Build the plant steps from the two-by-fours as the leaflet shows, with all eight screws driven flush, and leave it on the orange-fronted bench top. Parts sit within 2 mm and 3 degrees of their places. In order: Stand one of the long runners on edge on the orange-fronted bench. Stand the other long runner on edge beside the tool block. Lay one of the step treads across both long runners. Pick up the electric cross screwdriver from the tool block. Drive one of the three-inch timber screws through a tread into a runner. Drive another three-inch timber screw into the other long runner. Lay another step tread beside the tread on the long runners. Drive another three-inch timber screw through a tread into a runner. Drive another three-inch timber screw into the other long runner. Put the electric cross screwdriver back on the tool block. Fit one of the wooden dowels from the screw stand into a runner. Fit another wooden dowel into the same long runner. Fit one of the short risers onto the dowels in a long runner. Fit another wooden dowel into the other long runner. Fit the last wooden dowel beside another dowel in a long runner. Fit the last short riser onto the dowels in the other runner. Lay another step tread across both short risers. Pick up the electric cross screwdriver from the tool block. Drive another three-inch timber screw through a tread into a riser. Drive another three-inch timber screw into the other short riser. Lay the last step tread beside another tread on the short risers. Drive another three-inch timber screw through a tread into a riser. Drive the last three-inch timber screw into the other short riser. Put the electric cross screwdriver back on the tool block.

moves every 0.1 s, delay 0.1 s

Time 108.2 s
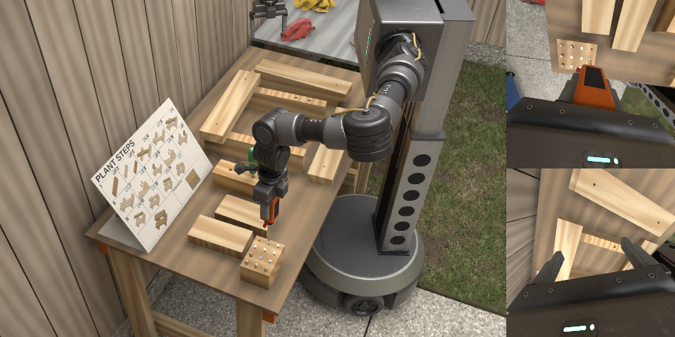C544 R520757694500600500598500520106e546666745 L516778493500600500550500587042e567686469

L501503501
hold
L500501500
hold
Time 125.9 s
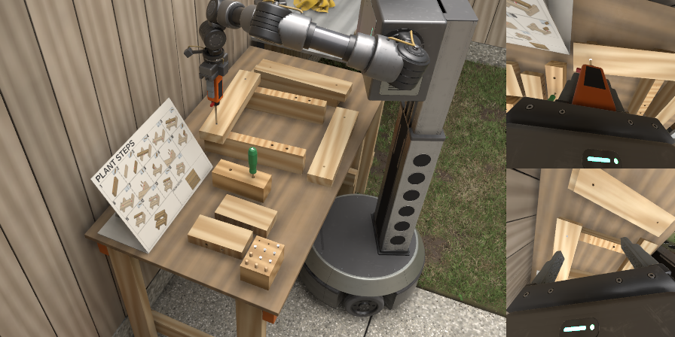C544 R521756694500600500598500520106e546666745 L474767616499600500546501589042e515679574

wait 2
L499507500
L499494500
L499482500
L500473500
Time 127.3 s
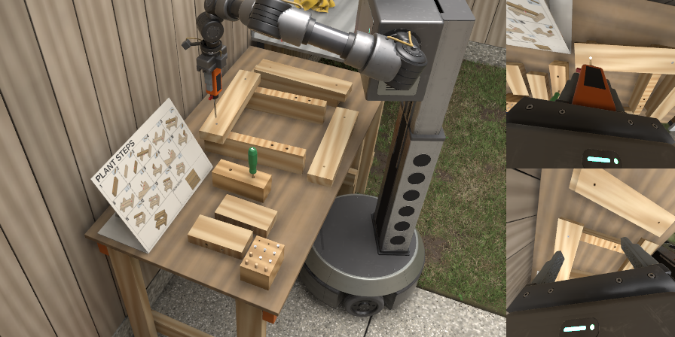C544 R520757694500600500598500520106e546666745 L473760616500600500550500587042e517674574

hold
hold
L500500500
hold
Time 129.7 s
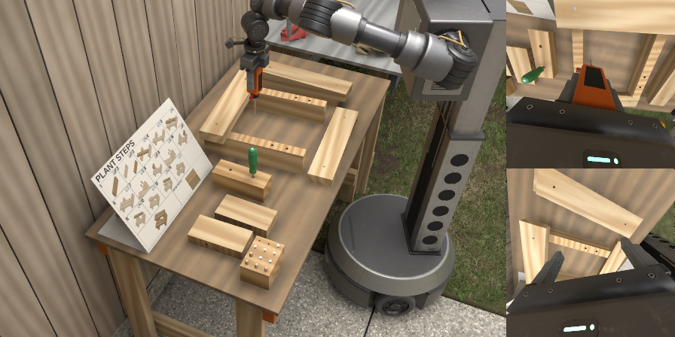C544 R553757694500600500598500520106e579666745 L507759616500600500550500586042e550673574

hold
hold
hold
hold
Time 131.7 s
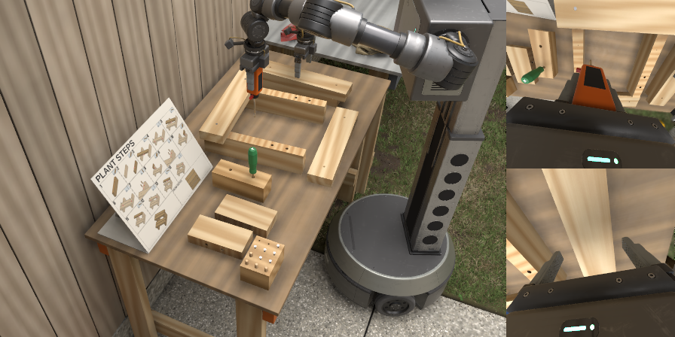C544 R557805707500600500544500590110e578700752 L507759616500600500550500586042e550674574

hold
hold
R501515500
R501529501
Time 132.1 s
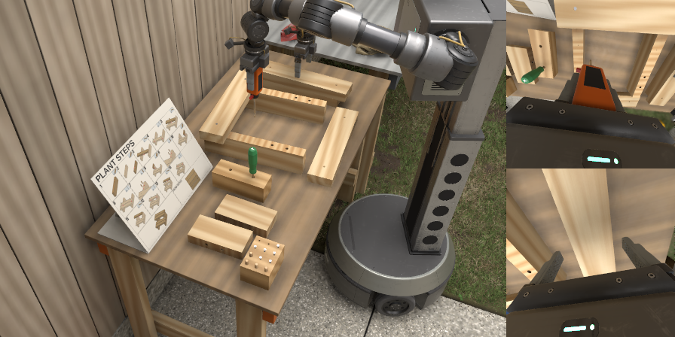C544 R557805707500600500544499590110e578700752 L507759616500600500550500586042e550674574

R501534501e501530499
R500527501
R501516500
R501506500
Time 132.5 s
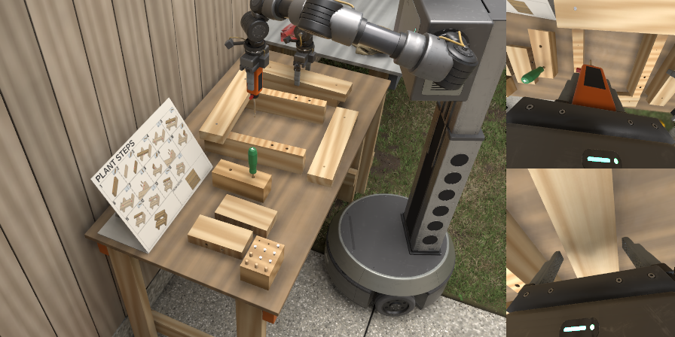C544 R557816708501600500544499590110e577709751 L507759616500600500550500586042e550674574

hold
R501499500500500500463
hold
R500500500
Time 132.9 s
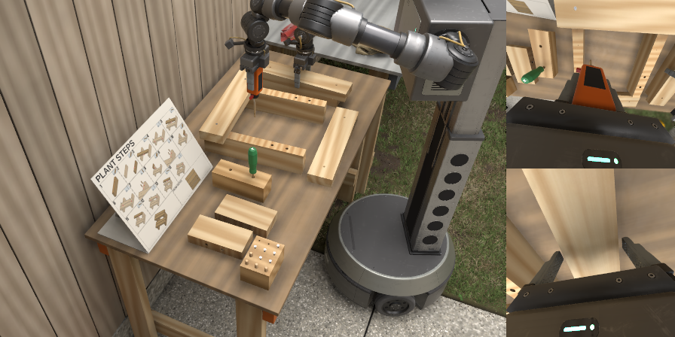C544 R557817707500600500544499590110e577711751 L507759616500600500550500586042e550674574

hold
hold
hold
hold
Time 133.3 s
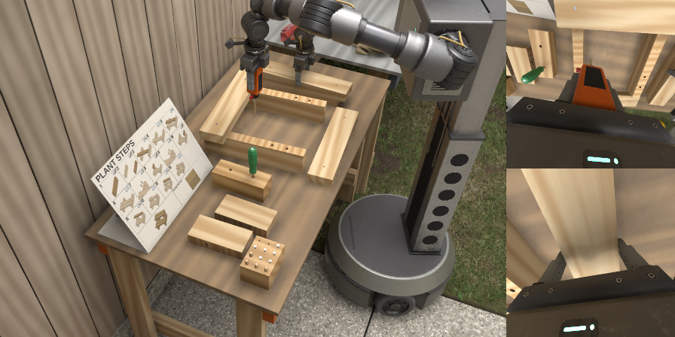C544 R557817708500600500544499590089e577711751 L507759616500600500550500586042e550674574

hold
R500483499 L508492489500494500500
R498466497500502500500 L516486477500488500500
R493452489500510501500 L522479465500480500500e501478451
R489450480500519500500 L527476459501475500500e505475448
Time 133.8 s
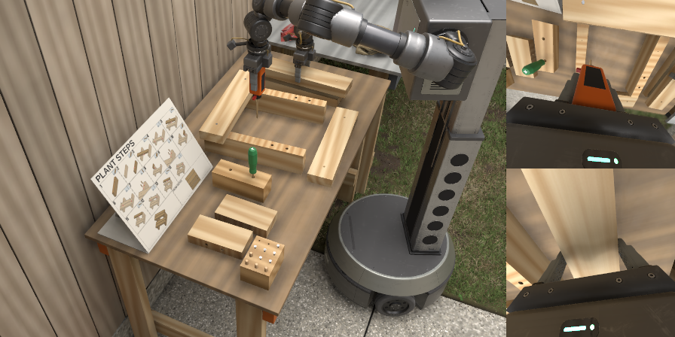C544 R556810707501600500546500589088e578707752 L510757611500600500541500591042e550671567

R484459473500527500500 L528475457500470500500e509473449
R480471470500532500500 L526477459500468500500e512476453
R478483469500534501500 L524478462500467499500e513479456
R478489469500535501500 L524479464500466499500e517478459
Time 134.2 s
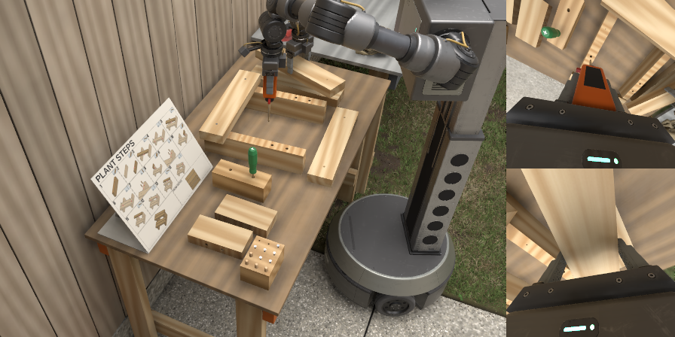C544 R550797697501600500576499565088e573699747 L520748595499600500503500600042e552662548

R479492468500536500500 L525479464500465499500e518480461
R480493468500537500500 L525479463500464499500e519483462
R480493467500536500500 L525479463500464500500e522480464
R479494467500535501500 L524479463500465500500e524481464
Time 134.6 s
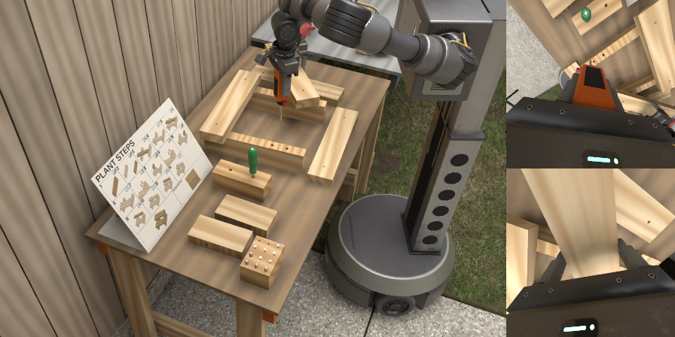C544 R541795686501600500598499520088e564699737 L529740581500600500457500590042e559655532

R477494465500533501500 L524479464500466500500e525485464
R475494463500531500500 L525478463500466499500e527486465
R471493456500523500500e480494452 L525478463500467499500e531483467
R467492449500515500500e480490442 L525478462500469499500e533485467
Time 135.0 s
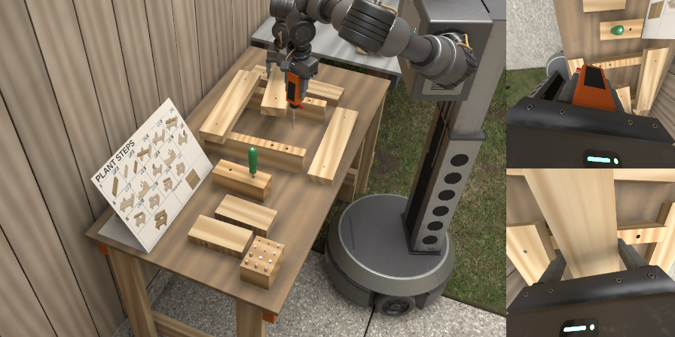C544 R532793672501600500597499476088e557700724 L537733567500600500422500562042e568649517

R463491444500506501500e482492436 L524480464500474500500e531490469
R464492445e486497435 L521481467500479500500e530490474
R466494450e491500439 L518484473500485500500e528488481
R471499458499500501500e495504445 L514487479499489499500e523490486
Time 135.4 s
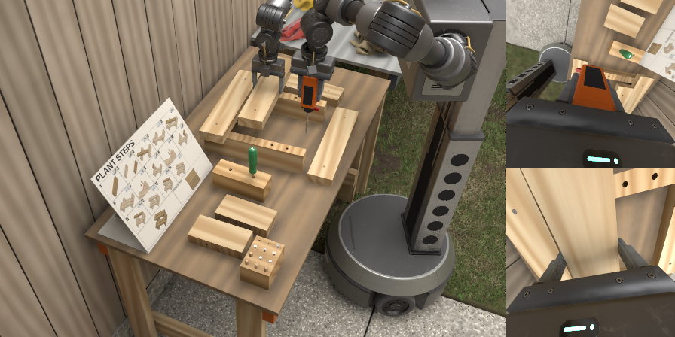C544 R518791651501600501594499467088e550698700 L546725553500600501406500533042e580644505

R480507472e498509459 L510491489499494499500e513495492
R489514485e500512475 L504495496e505498497
R496512495e500509489 Le501499500
Re500502497
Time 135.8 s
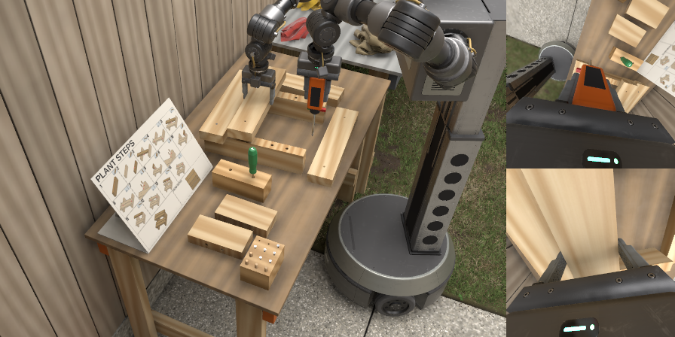C544 R510795641501600500594499467088e549701683 L549723549501600500403501526042e586641501

hold
hold
hold
R501498500500501500500
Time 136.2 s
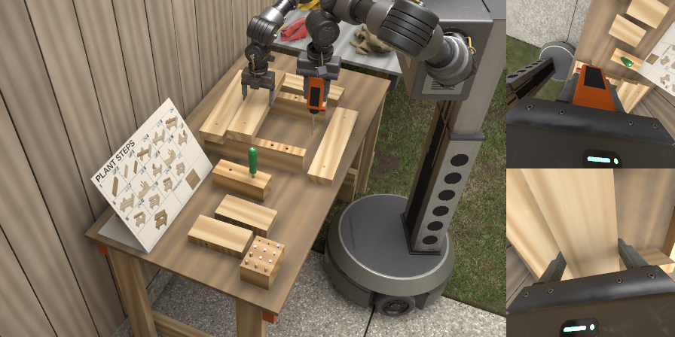C544 R510796641500600500594500467088e549702682 L549723549501600500403501526042e586641501

R500499501
R500508501500501500500
R500518502500501500500
R501522501
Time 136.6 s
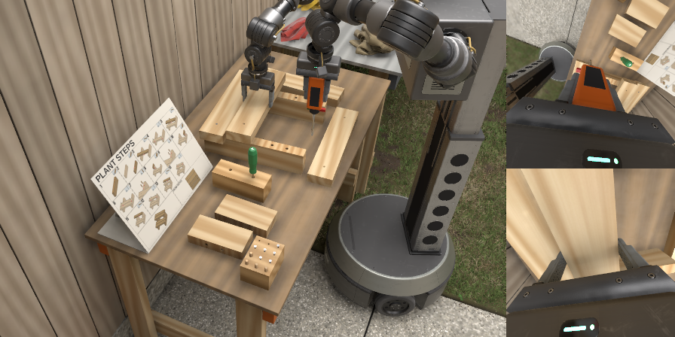C544 R510798641500600500594499466088e549703682 L548723549501600500403501526042e586641501

R500517501
R500508500
R501502500
hold
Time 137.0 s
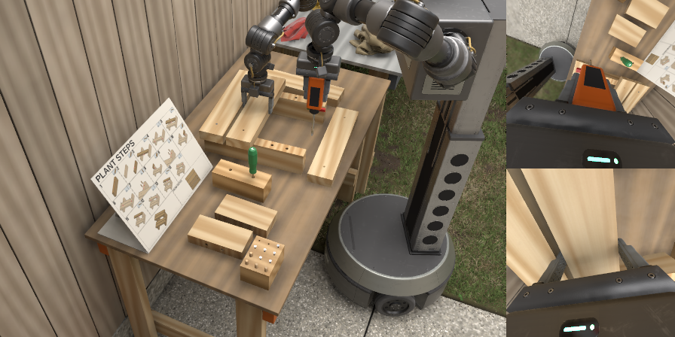C544 R510805641501600500594499465089e549708680 L548723549501600500403501526042e586641501

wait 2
R501498500
R501497500
hold
R501497500500499500500
R501498500
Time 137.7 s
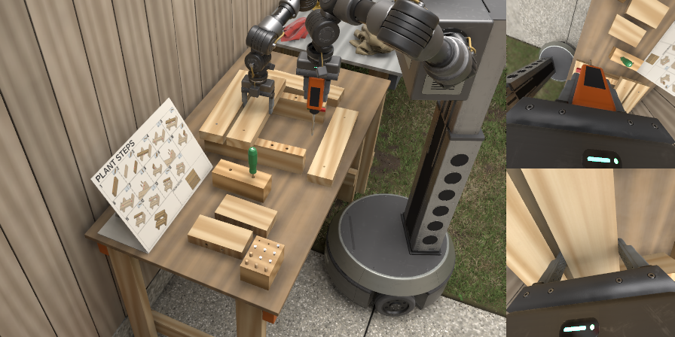C544 R510805641501600500594499465089e549708680 L548723549501600500404501526042e586641501

hold
hold
R500501500500500500510
R500501500500500500506
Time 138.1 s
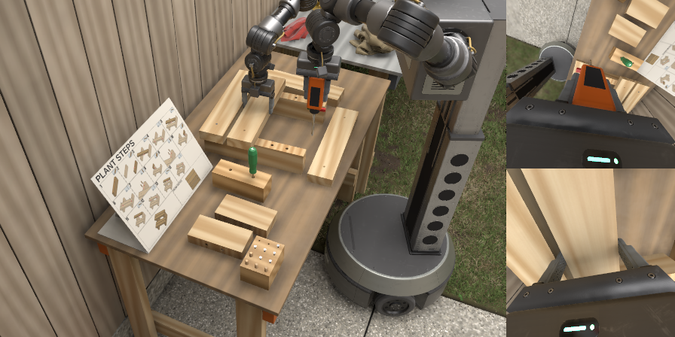C544 R510805641501600500594499466088e549708680 L548723549501600500403501526042e586641501

hold
hold
R500500501501500502500
R501498501502500506500
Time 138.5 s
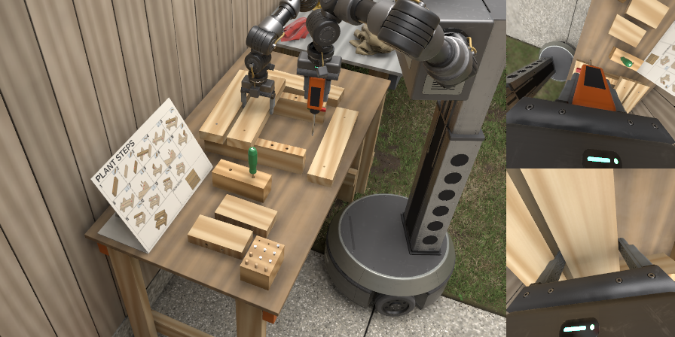C544 R510805641500600500594499466094e549709680 L549723549501600500404501526042e586641501

R501495500503500509500
R502494500504500512500
R501494500504500512500
R501494500504500512500
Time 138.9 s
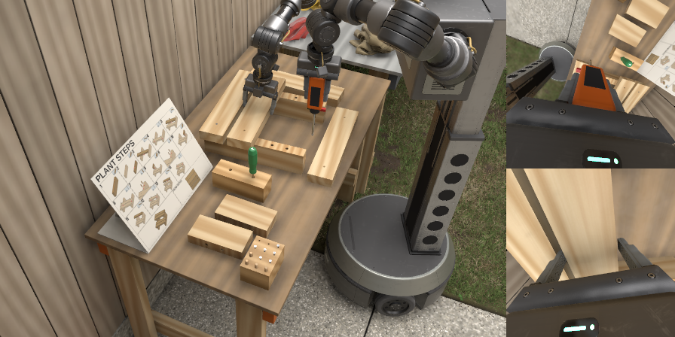C544 R510803641488599504593513466094e549707683 L549723549501600500404501526042e586641501

R500495500503500510500
R501496500503500508500
R499498501502500505500
R496499501
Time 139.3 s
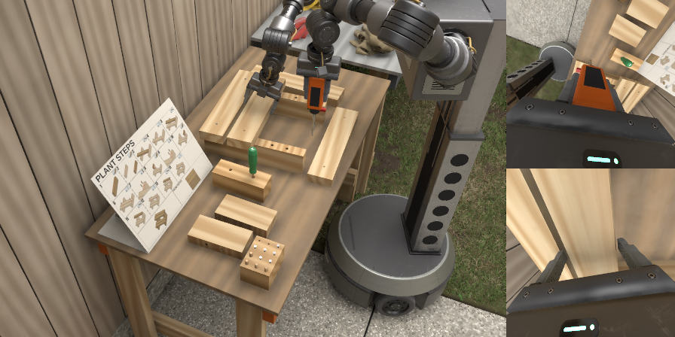C544 R510802641475597509591526467094e549705684 L549723549501600500403501526042e586641501

R493500503
R492500503
R493500504
hold
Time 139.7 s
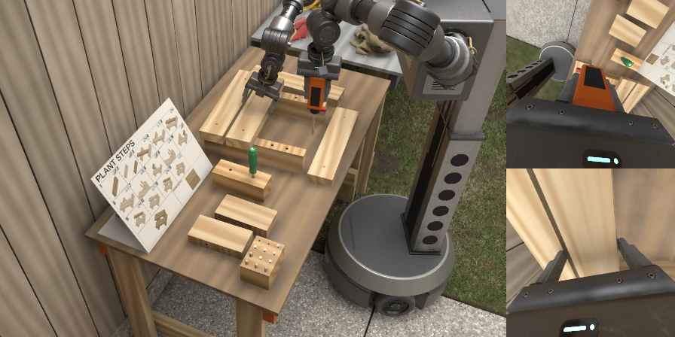C544 R508802642475596509591527467095e549706683 L549723549501600500403501526042e586641501

R497500502
hold
hold
hold
R503483499e499486501 L495509487
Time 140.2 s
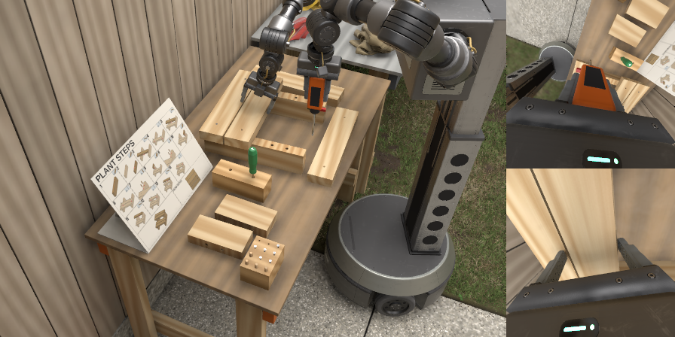C544 R508802642475596509591527467095e549706683 L549723549501600500403501526042e586641501

R508466500e499473506 L488521472e502508493
R517454510501497499500e500463521 L482533455e500527476
R527455523501494497500e503463536 L479538447e498534472
R535461537501490494500e507465550 L478543442e498538471
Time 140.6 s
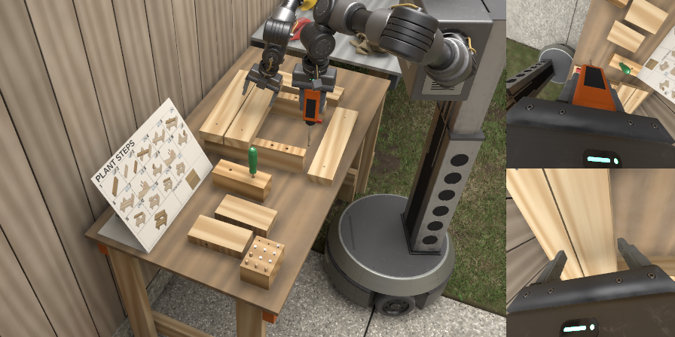C544 R510791643475596509591527468094e549697687 L544730540501600500404501526042e586645497

R539466546501488492500e511460553 L476544442e499532477
R540471550500486491500e516462554 L476544443e499532480
R541471550500485490500 L476543443e497537481
R541472548500484490500 L477543442e496540483
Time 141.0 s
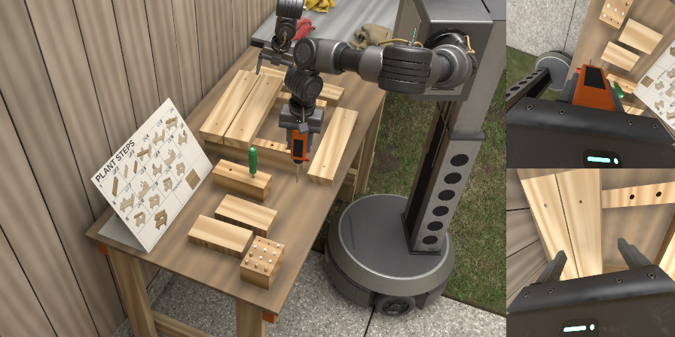C544 R524777658481598507596520483094e553683706 L535747519501600501404501526042e585659487

R540472547500483490500 L478542445500500501500e494539487
R539473547499484491500 L480540451e493534492
R538474546498486492500 L484536460e493531495
R535477542498488493500 L489530474499500501500e494526497
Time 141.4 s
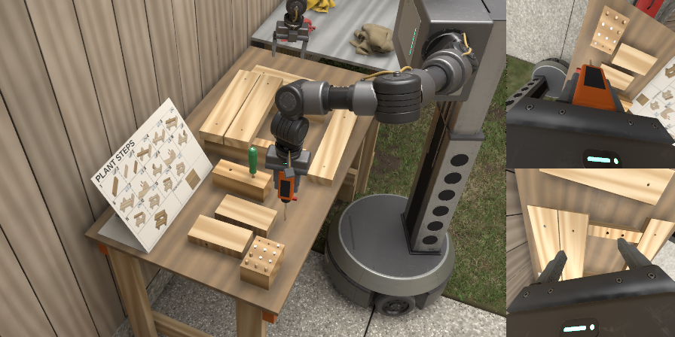C544 R539767676492600503600508504094e563673727 L527764497501600501403501526042e582674483

R531479537499490494500e532484536 L494526485e495522498
R525483530500493495500e528481527 L497516493
R519486523500496497500e523485519 L499507497
R512492513500498498500e514492512
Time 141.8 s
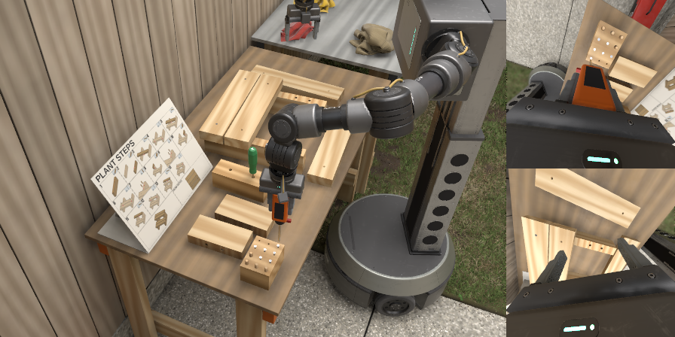C544 R551758691498600501599501517094e576667742 L523774490500600500403500526042e580683482

R505497506
hold
hold
hold
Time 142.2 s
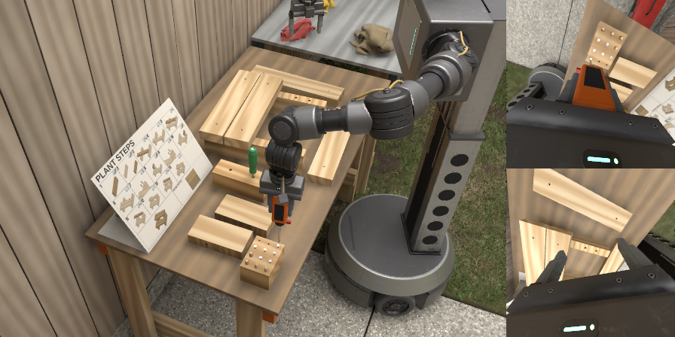C544 R554756694500600500598500519094e579665745 L523775490500600500403500526042e580683482

hold
hold
R501500502 L500498501
R501500502
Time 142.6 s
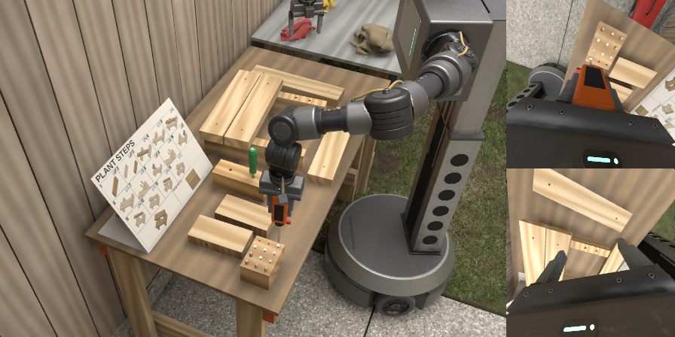C544 R554756694500600501598500519094e579665745 L523775490500600500403500526042e580683482

L500498501
hold
hold
hold
L500504501
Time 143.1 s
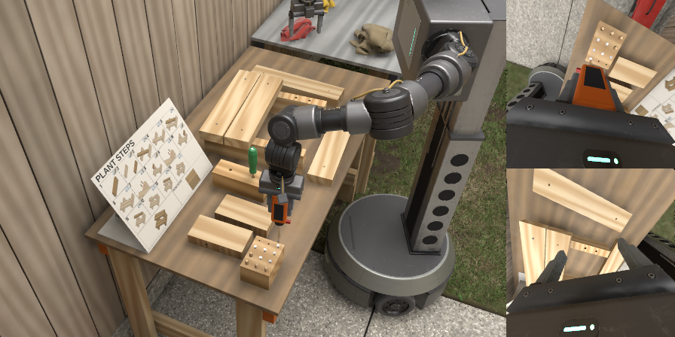C544 R554757694500600501598500519094e579665745 L523774490500600500403500526042e580683482

L500508501
L500508501
L500505500
L500503500
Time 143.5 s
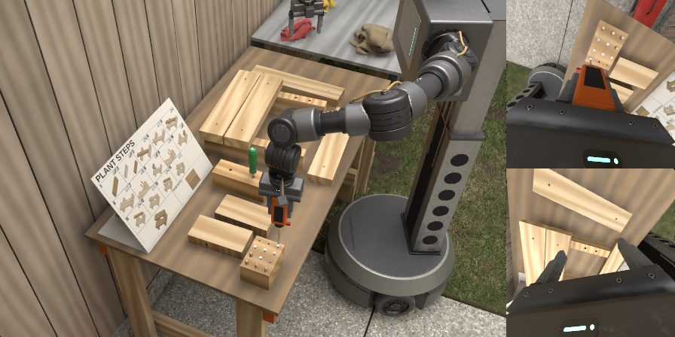C544 R554757694500600501598500519094e579665745 L523777490500600500403500526042e579684482

L501503500e501506498
Le500509498
L501503500
hold
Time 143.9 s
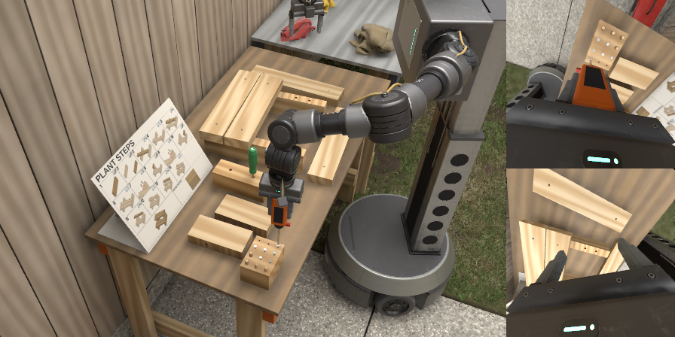C544 R555756694500600500598500519094e579665745 L523778490500600500404500526042e579686482

hold
hold
hold
hold
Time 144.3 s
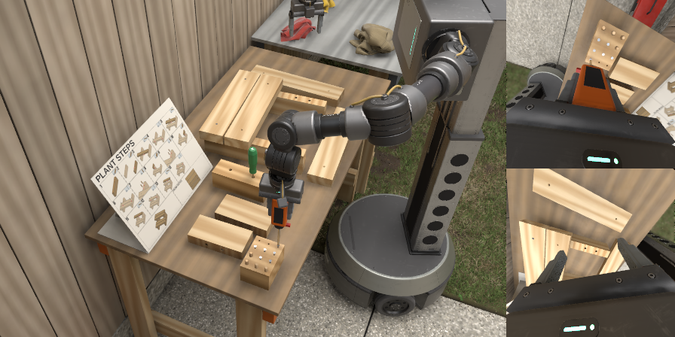C544 R554757694500600500598500519094e579665745 L523778490500600500403500526042e579687481

hold
L500497500
L500492500
L500486500
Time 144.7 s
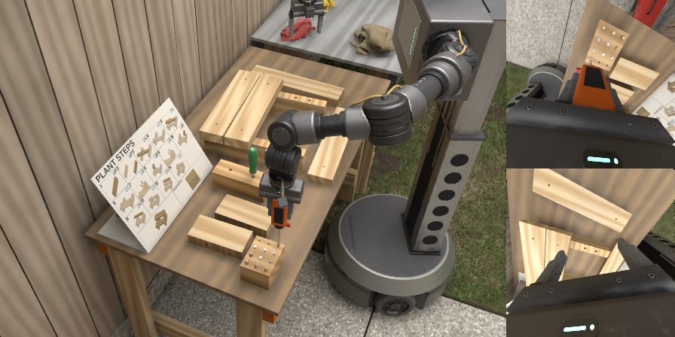C544 R554757694500600500598500519094e579665745 L523778490500600500403500526042e579687481

L500483500
L501482501
L500482501
L500481500
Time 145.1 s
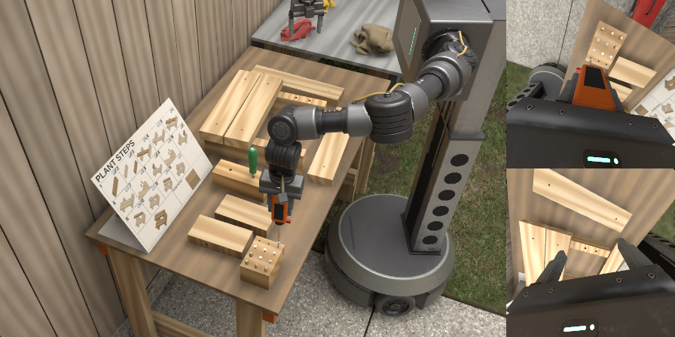C544 R554756694500600501598500519094e579665745 L523773490500600500403500526042e580684481

L500481500
L500480500
L500479501
L500478501
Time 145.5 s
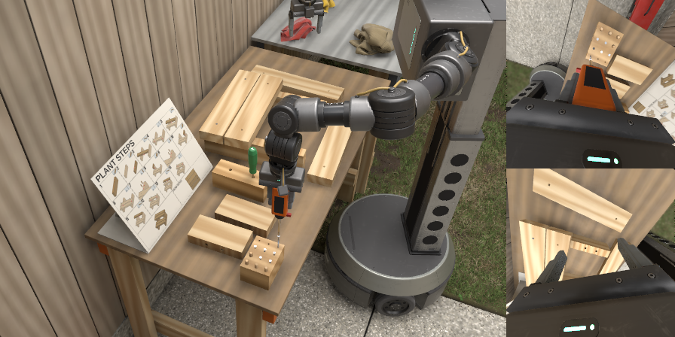C544 R554757694500600501598500519094e579665745 L523766490500600500403500526042e581681481

L500478501
L501480500e502485503
L501482500e502483504
L501488500e501488503
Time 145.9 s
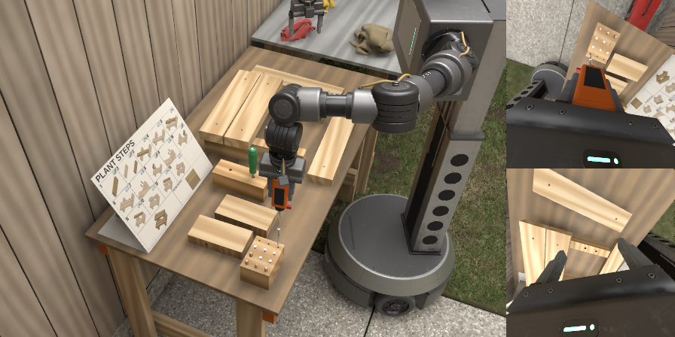C544 R554757694500600501598500519094e579665745 L523758490500600500404500526042e582677482

Le500495502
hold
hold
hold
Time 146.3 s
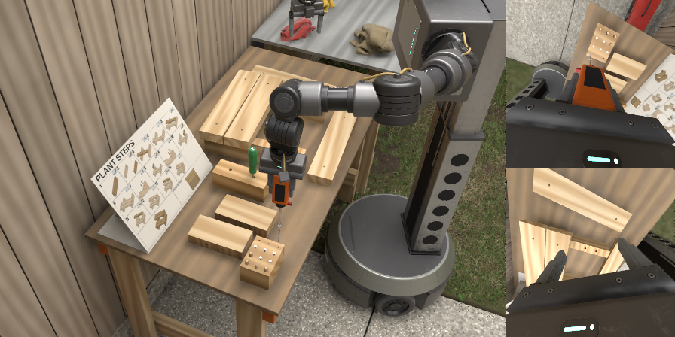C544 R554757694500600501598500519094e579665745 L523756490500600500403500526042e582674483

L500489500
L501480501
L500471501e503482505
L501472501e502479507
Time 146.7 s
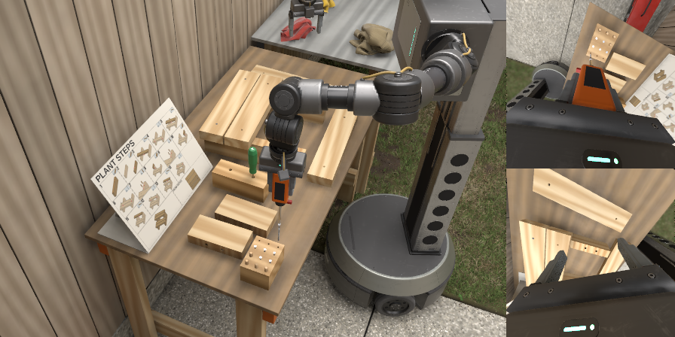C544 R554756694500600501598500519094e579665745 L523753490500600500403500526042e583672483

L500480500e502483506
L501491500
hold
hold
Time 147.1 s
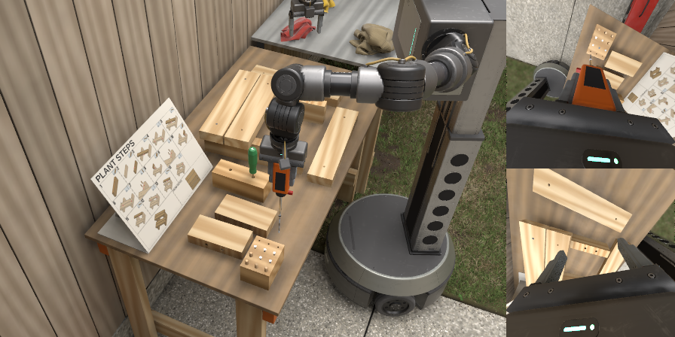C544 R554757694500600500598500519094e579665745 L523745490500600500403500526042e583667485

hold
hold
B500500499
B500500492
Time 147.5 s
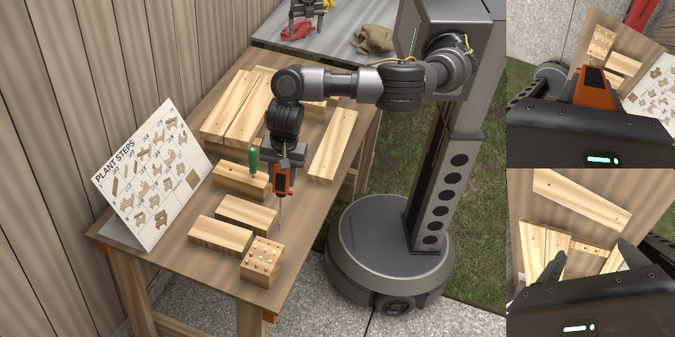C544 R554757694500600501598500519094e579665745 L523745490500600500403500526042e583667485

B500500479
R501500501 L499498502 B500500462
B500500449
R501501504 L499497505 B500500438
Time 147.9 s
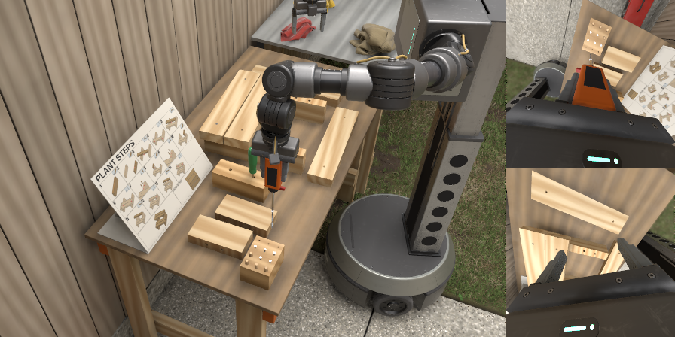C544 R559756699500600501599500513094e587665749 L516746497500600501405500532042e576667489

B500500431
B500500427
L501499500 B500500428
B500500431
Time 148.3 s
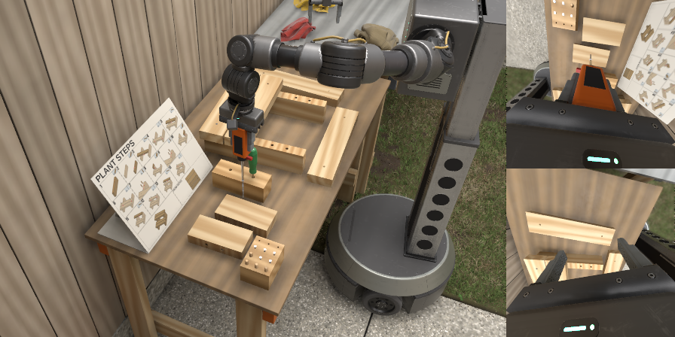C544 R577757718500600500600500493094e614665761 L495745529500600500413500550042e552666509

B500500438
B500500448
B500500460
L501499498 B500500475
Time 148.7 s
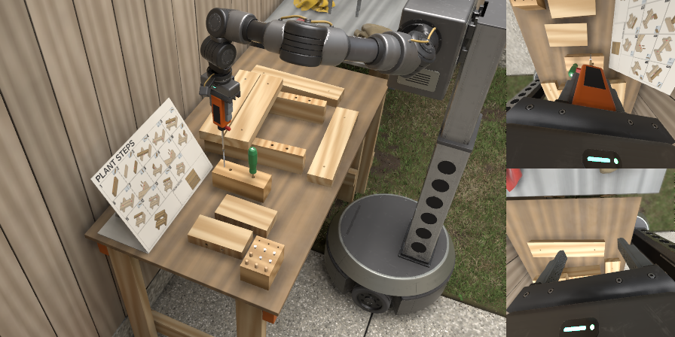C544 R597757732500600500597500475094e641665767 L481745561500600500424500565042e533667530

R500499498 L501499497
R499499498 L501499496
hold
hold
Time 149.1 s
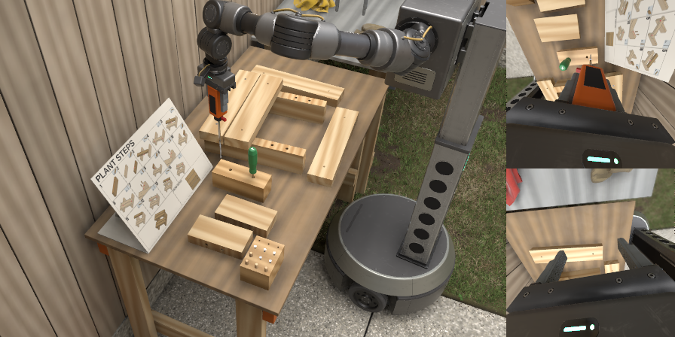C544 R602757734500600500596500471094e648665767 L479745568500600500427500568042e530667536

hold
R501500501
hold
hold
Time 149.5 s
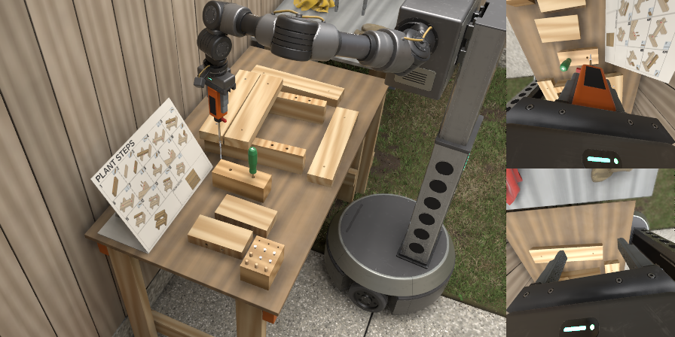C544 R601757734501600500596500471094e647665767 L479745568500600500427500568042e530667535

L501497501
L505489511
L510480526e502484512
L517480545e501479521
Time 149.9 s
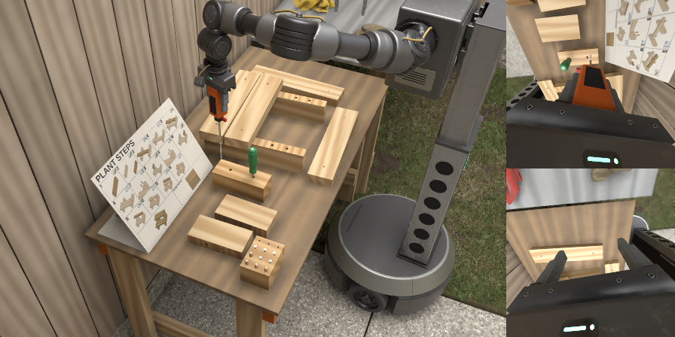C544 R601756734501600500596500471094e647665767 L479744569500600500427500568042e530666536

L522486559e497483528
L525494566e494489533
L525498568e493492537
L526500568e493494541
